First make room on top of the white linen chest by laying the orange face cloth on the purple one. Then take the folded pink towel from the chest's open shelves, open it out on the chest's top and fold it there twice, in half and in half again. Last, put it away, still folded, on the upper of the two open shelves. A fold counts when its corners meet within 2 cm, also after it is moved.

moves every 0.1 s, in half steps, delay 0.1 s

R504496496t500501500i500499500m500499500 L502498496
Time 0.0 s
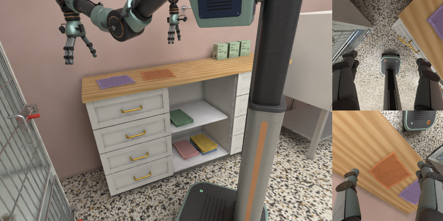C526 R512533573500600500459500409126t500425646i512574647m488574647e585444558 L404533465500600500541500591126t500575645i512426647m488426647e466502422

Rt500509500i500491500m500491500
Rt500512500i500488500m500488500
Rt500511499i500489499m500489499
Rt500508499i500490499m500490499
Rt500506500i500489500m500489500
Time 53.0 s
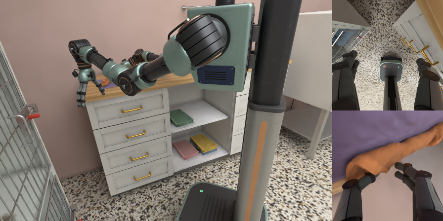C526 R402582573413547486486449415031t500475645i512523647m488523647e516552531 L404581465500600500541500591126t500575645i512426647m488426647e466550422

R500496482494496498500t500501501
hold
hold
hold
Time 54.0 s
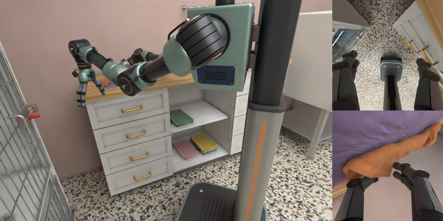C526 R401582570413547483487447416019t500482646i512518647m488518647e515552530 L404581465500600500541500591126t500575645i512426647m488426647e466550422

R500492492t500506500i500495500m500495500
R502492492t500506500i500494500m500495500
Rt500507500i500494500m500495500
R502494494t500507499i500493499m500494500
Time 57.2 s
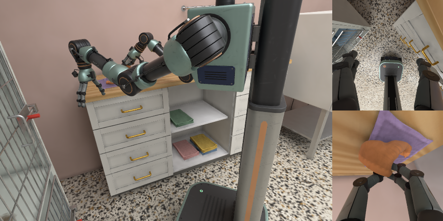C526 R432569556434572522451481415000t500492646i512510646m488504646e529575518 L404581465500600500541500591126t500575645i512426647m488426647e466550422

R545538477502514498500
R536540481502514500500
R530538483500512500500
R522532489500508500500
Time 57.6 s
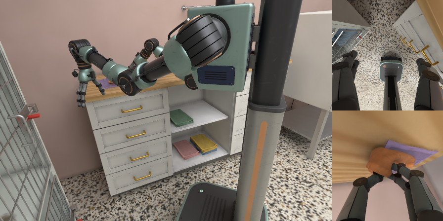C526 R441578552437572529443482420000t500492646i512510646m488504646e538583512 L404581465500600500541500591126t500575645i512426647m488426647e466550422

R512520492500506500500
R506510494
hold
hold
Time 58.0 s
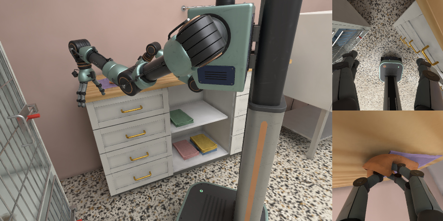C526 R442581551437572530441481422000t500492646i512510646m488504646e539584510 L404581465500600500541500591126t500575645i512426647m488426647e466550422

hold
R502498500
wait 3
Rt500527483i500480491m500481489
Rt500511492i500493496m500495495
Rt500490499i500509500m500514500
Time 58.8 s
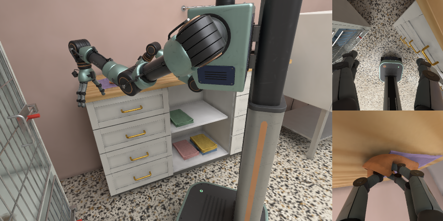C526 R442581551438572530441482422000t500492646i512510646m488504646e539584510 L404581465500600500541500591126t500575645i512426647m488426647e466550422

Rt500481500i500515501m500522501
Rt500480501i500516502m500523502
Ri500511501m500518501
Rt500496500i500504500m500506500
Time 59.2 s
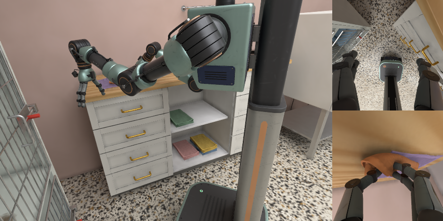C526 R442581552438572530441482422033t500474645i512524647m488524647e539584510 L404581465500600500541500591126t500575645i512426647m488426647e466550422

Rt500501500m500499500
Rt500503499i500497499
Rt500508498i500493499m500493499
Rt500513496i500489497m500490497
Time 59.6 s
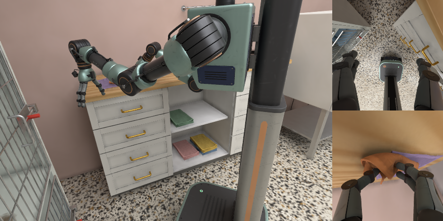C526 R442581551438572530441482422034t500474645i512525646m488526647e539584510 L404581465500600500541500591126t500575645i512426647m488426647e466550422

Rt500509498i500492499m500493498
Rt500504500i500496500
Rt500499501m500500501
R504498494t500498502i500500501
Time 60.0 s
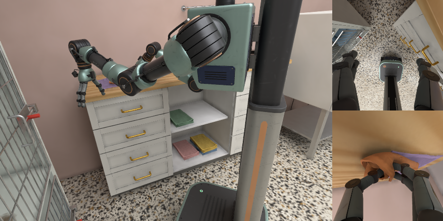C526 R442581551438572530441482422017t500483643i512516645m488519645e539584510 L404581465500600500541500591126t500575645i512426647m488426647e466550422

R512498488
R522496479t500498501i500501501m500500501
R533494469
R541490469
